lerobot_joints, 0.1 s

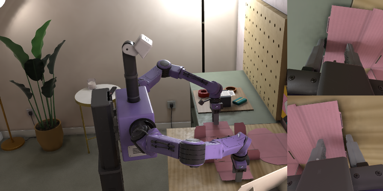R joints 121 59 45 107 -52 -73 64, 486 -266 24, 2 17 -99, -11 -98 -17, 44. L joints 109 49 56 91 -45 -79 49, 543 248 25, -2 -17 -99, -11 -98 17, 44. Torso joints 662. Base. Camera -7 -1486 1063, 7 90 -42, 99 -11 -8
{"right_j1.pos": 120.7, "right_j2.pos": 58.8, "right_j3.pos": 45.3, "right_j4.pos": 107.4, "right_j5.pos": -51.9, "right_j6.pos": -72.9, "right_j7.pos": 64.1, "right_grip.pos": 47, "left_j1.pos": 109.4, "left_j2.pos": 48.8, "left_j3.pos": 56.2, "left_j4.pos": 90.9, "left_j5.pos": -45.4, "left_j6.pos": -78.8, "left_j7.pos": 48.8, "left_grip.pos": 47, "t1.pos": 662.1, "forward.pos": 0.0, "left.pos": 0.0, "turn_left.pos": 0.0}

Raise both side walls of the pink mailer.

{"right_j1.pos": 118.5, "right_j2.pos": 60.7, "right_j3.pos": 48.2, "right_j4.pos": 107.6, "right_j5.pos": -50.3, "right_j6.pos": -70.4, "right_j7.pos": 61.5, "right_grip.pos": 47, "left_j1.pos": 106.8, "left_j2.pos": 50.3, "left_j3.pos": 59.5, "left_j4.pos": 90.6, "left_j5.pos": -42.5, "left_j6.pos": -77.9, "left_j7.pos": 46.3, "left_grip.pos": 47, "t1.pos": 663.1, "forward.pos": 0.0, "left.pos": 0.0, "turn_left.pos": 0.0}
